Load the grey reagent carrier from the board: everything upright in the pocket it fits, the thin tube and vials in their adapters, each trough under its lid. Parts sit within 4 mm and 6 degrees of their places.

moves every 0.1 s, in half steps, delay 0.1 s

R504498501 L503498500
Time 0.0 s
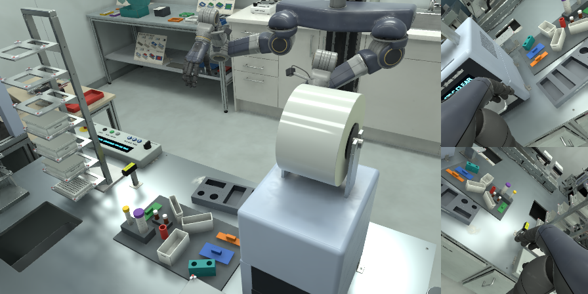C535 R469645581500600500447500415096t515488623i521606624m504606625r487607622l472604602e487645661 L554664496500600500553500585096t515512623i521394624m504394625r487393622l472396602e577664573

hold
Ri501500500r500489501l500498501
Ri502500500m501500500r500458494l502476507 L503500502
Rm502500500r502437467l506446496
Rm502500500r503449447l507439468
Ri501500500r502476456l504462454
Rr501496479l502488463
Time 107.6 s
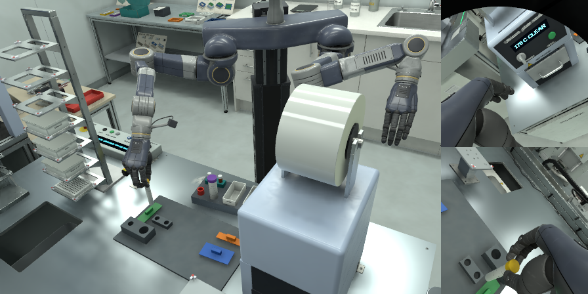C535 R429681475498600498474498403013t516533623i523561625m506562625r490543556l478542550e416618577 L612651476500600500548500588096t515512623i521394624m504394625r487393622l472396602e558621506

R591496553499522502500
R591498553497524500500
R592500554498524499500e499492466
R586504549500522500500e496492446
R575506543500518500500e500496434
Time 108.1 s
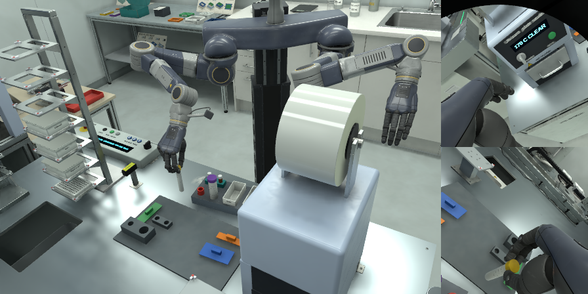C535 R454681489497600496454495411013t516533624i524561624m506562625r490543556l478542550e417615571 L612651476500600500548500588096t515512623i521394624m504394625r487393622l472396602e558621506

R557510534500514500500
R536514523500510500500
R519516512t501516494i499494498m499490496
R508516506t500512496i499496499m499492497
R505512504
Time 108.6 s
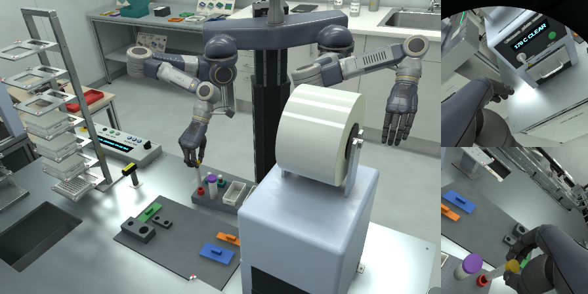C535 R464685495496600496446494416013t516533624i524561625m506562625r490543556l478542550e416617561 L612651476500600500548500588096t515512623i521394624m504394625r487393622l472396602e558621506

R503506502
R502504501502500501500i499495498
hold
hold
hold
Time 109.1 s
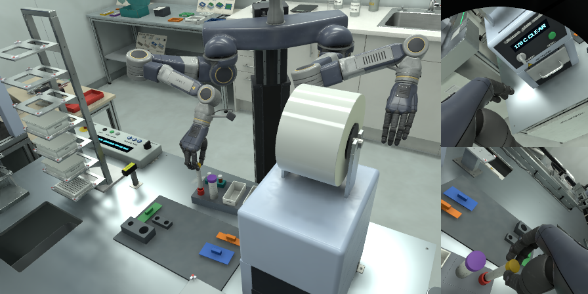C535 R465687495496600497446495416013t516533624i523561624m505562625r490543556l478542550e416618560 L612651476500600500548500588096t515512623i521394624m504394625r487393622l472396602e558621506

R500500503
R499502502498500499500
R499504502
R500504503
hold
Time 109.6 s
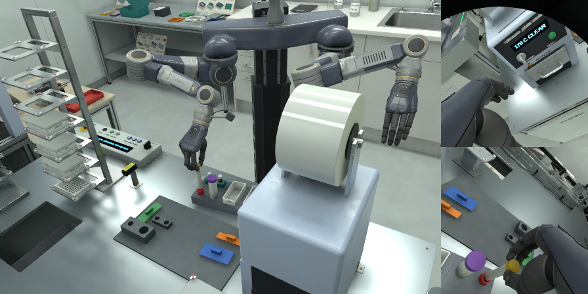C535 R464688495496600496446495416013t516533624i523561624m505562625r490543556l478542550e416619561 L612651476500600500548500588096t515512623i521394624m504394625r487393622l472396602e558621506

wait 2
R502498501
R500498500502500501500t499512496m500491496
R500502500
R502506501502500501500
R502508501
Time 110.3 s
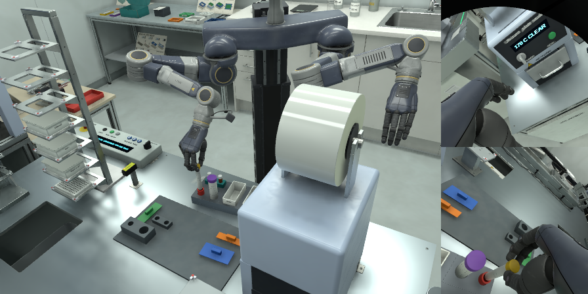C535 R464688495496600497446495416013t515533624i523561624m505562625r490543556l478542550e416619560 L612651476500600500548500588096t515512623i521394624m504394625r487393622l472396602e558621506

R502508501
R503510502
R502510504
R500510503e498500496
R502510501
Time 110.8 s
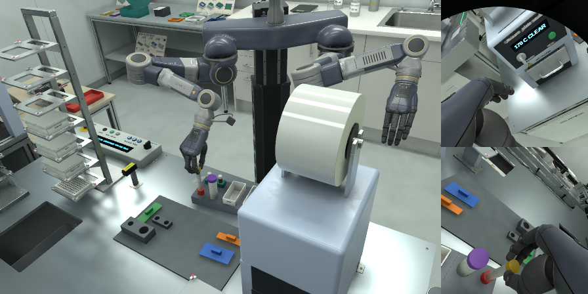C535 R464691495496600498446496416013t515533624i523561624m505562625r490543556l478542550e416621559 L612651476500600500548500588096t515512623i521394624m504394625r487393622l472396602e558621506

R503510502
R503510502
R502508501
R502508501
R502510504
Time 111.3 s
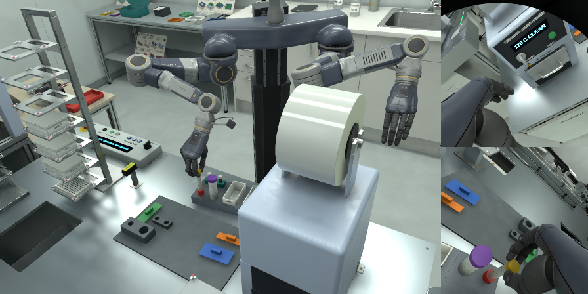C535 R464694495496600497446496416013t515533624i523561624m505562625r490543556l478542550e416623558 L612652476500600500548500588096t515512623i521394624m504394625r487393622l472396602e557621506

R500510503
R502510501
R502510501
R502510501
R502510501
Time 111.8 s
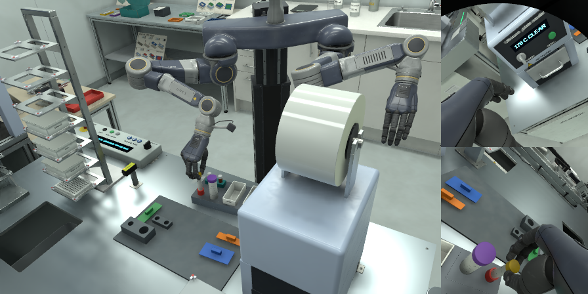C535 R464698495496600497446496416013t515533624i523561624m505562625r490543556l478542550e416626557 L612651476500600500548500588096t515512623i521394624m504394625r487393622l472396602e557621506

R502510501
R503508502
R502506504
hold
hold
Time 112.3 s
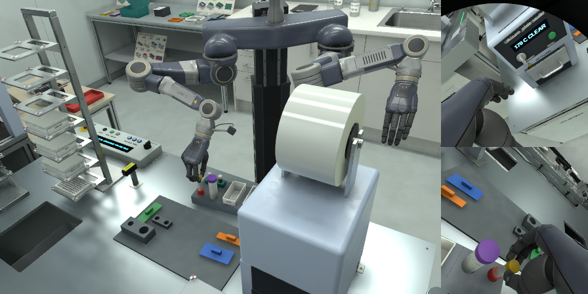C535 R464700495496600497446496416013t515533623i523561624m505562625r490543556l478542550e415627557 L612651476500600500548500588096t515512623i521394624m504394625r487393622l472396602e557621506

R502500501
hold
Rt499506498i500498499m500495498
Rt500499500i500500501m500499500
Rt500499500i500502500m500502500
Rt500498500i500503500m500503500
Rt500497500i500504500m500504500
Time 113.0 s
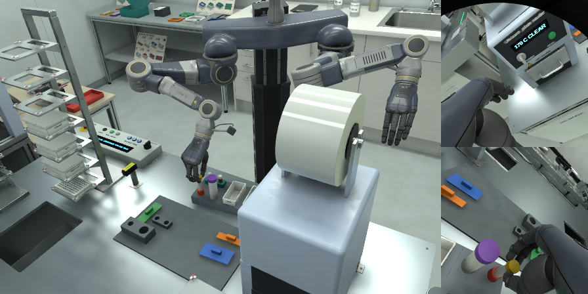C535 R464700495496600498446496416017t515531624i523563624m505564625r490543556l478542550e416627557 L612652476500600500548500588096t515512623i521394624m504394625r487393622l472396602e557621506

Rt500496500i500504500m500504500
Rt500496500r500499502l500499501
Rt500497500i500502500m500502500r500500504l501498505
Rt500497501i500502501r500499504l500499504
Ri500502501m501501501r500497504l501498504
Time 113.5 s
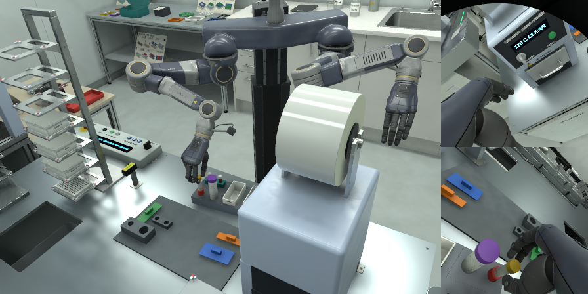C535 R464700495496600498446496416027t515526624i524568625m505568625r490543560l478540554e416627557 L612651476500600500548500588096t515512623i521394624m504394625r487393622l472396602e557621506

Rm501501500r500497504l500499504
Rr500499504l501499504
Rr500501503l500501503
Rr500500502l501500502
Rr500500502
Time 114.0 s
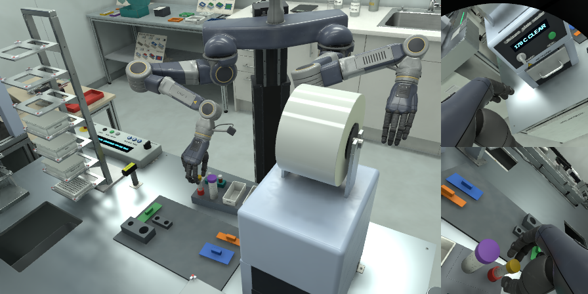C535 R464700495496600498446496416029t515524625i524569625m506569625r490541565l478539559e416627557 L612651476500600500548500588096t515512623i521394624m504394625r487393622l472396602e557621506

R503490502
R503478502e499480502
R509464489e503472487
R519452462501498498500e509474462
R533458434e517484429
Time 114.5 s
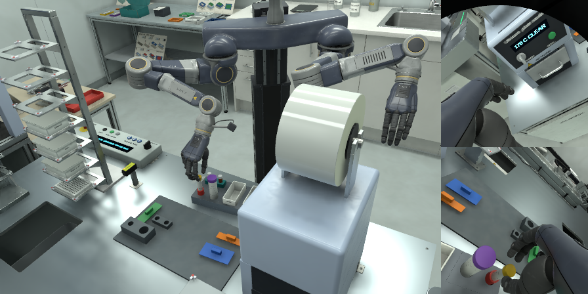C535 R466693491496600498447496415029t515524625i524569625m506569625r490540566l479539560e417623553 L612651476500600500548500588096t515512623i521394624m504394625r487393622l472396602e557621506

R542476416501498498500e525498408
R548494406501496498500e532508403
R549502404501496498500e541512405
R548510408501496498500e545518413
R547518410500496497500e548524421
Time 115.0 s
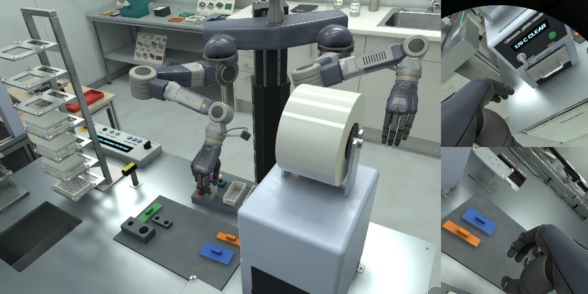C535 R479691465498600500449499414029t515524625i524569625m506569625r490540566l479539560e426624528 L612652475500600500548500588096t515512623i521394624m504394625r487393622l472396602e557621506

R546530411500496497500e551530428
R542546416500496500500e553538435 Le501506498
R535562431500496500500e549544447 Le501504498
R526574450e539548462
R515570471e528544476
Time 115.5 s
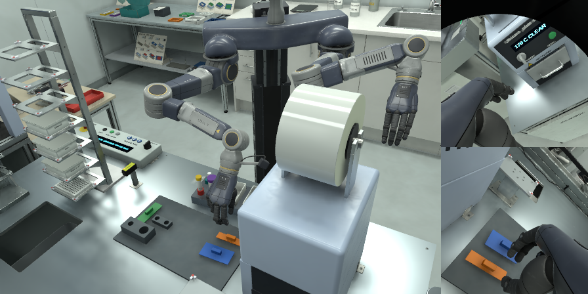C535 R489706444499600502452501412029t515524625i524569625m506569625r490540566l479539560e440635512 L612652475500600500548500588096t515512623i521394624m504394625r487393622l472396602e558622506

R506552489e517530488
R500530500
hold
R499500502
hold
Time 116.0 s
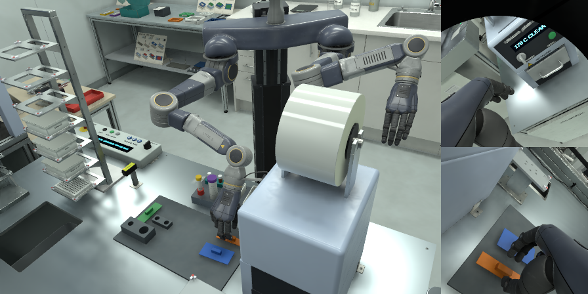C535 R490713443499600501452500412029t515524625i524569625m506569625r490540566l479539560e442639511 L612651476500600500548500588096t515512623i521394624m504394625r487393622l472396602e558622506

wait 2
R502504501
R502510501
R500520503
R500526503
R502522501
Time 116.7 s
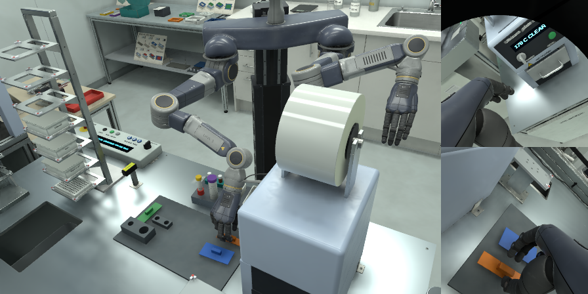C535 R490717443499600501452500412029t515524625i524569625m506569625r490540566l479539560e442642511 L612652476500600500548500588096t515512623i521394624m504394625r487393622l472396602e558622506

R502514501
R500506503
hold
hold
hold
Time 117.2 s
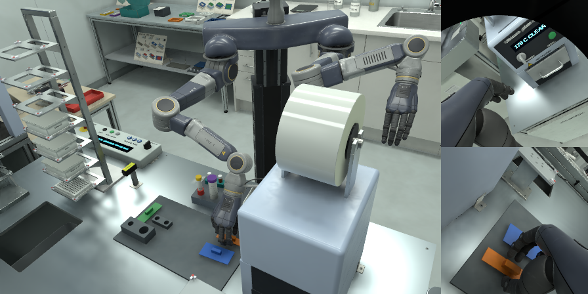C535 R490720443499600501452500412029t515524625i524569625m506569625r490540566l479539560e442643511 L612651476500600500548500588096t515512623i521394624m504394625r487393622l472396602e558622506

Rt500506500i500495500m500496500
hold
Rt500506500i500494500m500496500
Rt500505500i500494500m500496500
Rt500505500i500495500m500496500
Rt500505500i500494500m500496501
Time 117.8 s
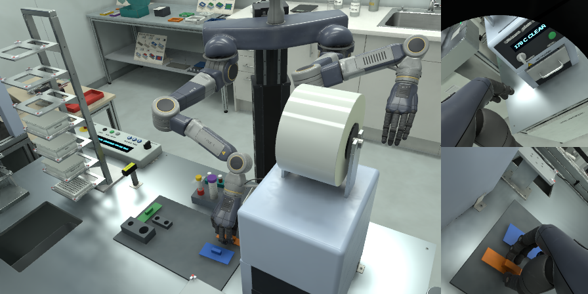C535 R490720443499600501452500412014t515533625i524560626m506563625r490540566l479539560e442643511 L612652476500600500548500588096t515512623i521394624m504394625r487393622l472396602e558622506

Rt500505500m500495501
Rt500501500i500499500m500495500
Rt501506498i499497499m500497498
Rt501514495i499493497m499494496r500500497l500500498
Rt502518494i499492497m499493496
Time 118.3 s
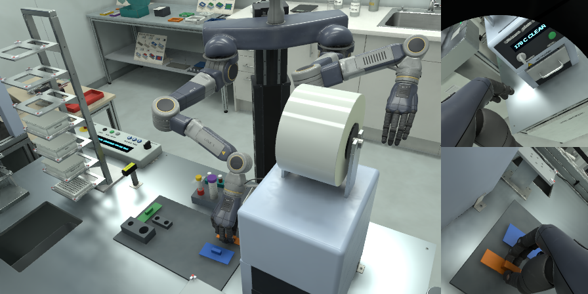C535 R490720443499600500452500412008t515535625i524558626m506560625r490540565l479539559e442643511 L612652476500600500548500588096t515512623i521394624m504394625r487393622l472396602e558622506

Rt502516494i499492497r500500497l501500497
Rt503518494i498490497m500493497r500500497l501501497
Rt503518493i498490496
Rm500492496r500500497l500500498
R502492501t503517494m500493497r500500497l500500498
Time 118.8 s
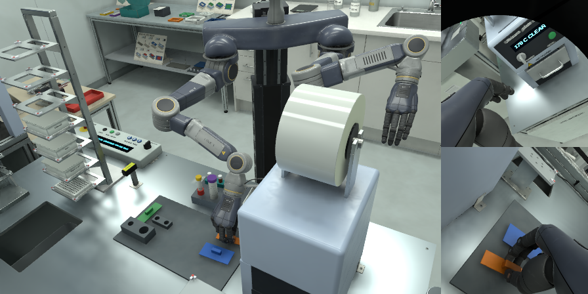C535 R490720443499600500452500412007t515537624i524558626m506560625r490540561l479540555e442643511 L612651476500600500548500588096t515512623i521394624m504394625r487393622l472396602e558622506

R502478501
R502460507500494500500r500501497l500501498e489474504
R506446515500486500500e483462509
R511442521500480500500e478464516
R512450527498474499500m499493497r500501499l500501498e477470520
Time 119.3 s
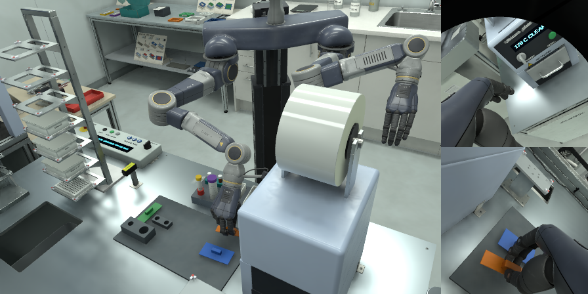C535 R491709445499600500461500408007t515537624i524557625m507559625r490541557l479540553e439636513 L612651476500600500548500588096t515512623i521394624m504394625r487393622l472396602e558622506

R514464531497468500500e473474525
R516474532499466502500e477480523
R516480532500466500500t503516494r499501499l500501500e477486523
R517484533500466500500e478484526
R517488533498466499500e482484524
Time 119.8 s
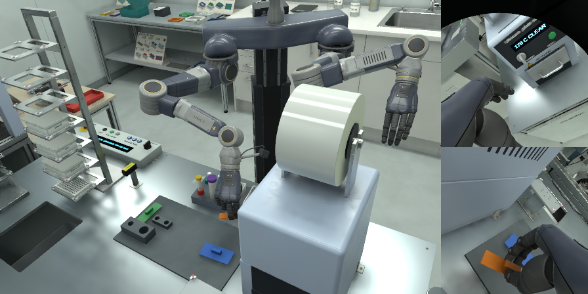C535 R495702453499600499491499400007t515536624i524557625m506559625r490542556l478542551e432630520 L612652476500600500548500588096t515512623i521394624m504394625r487393622l472396602e558622506

R516492532498466499500
R514494534498466499500
R514494534498466499500
R516496532499466502500t503517494
R517498533499466502500e489482517
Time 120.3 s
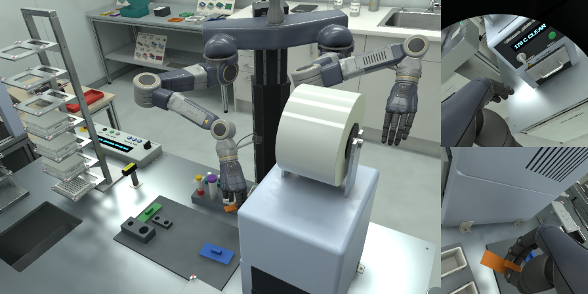C535 R499701462500600497524497403007t515536624i524557625m506559625r490543556l478542551e427627527 L612651476500600500548500588096t515512623i521394624m504394625r487393622l472396602e558622506

R517498533498466499500e492478517
R516498532498466499500
R516498532498466499500
R514500534500466500500
R517500533501466498500
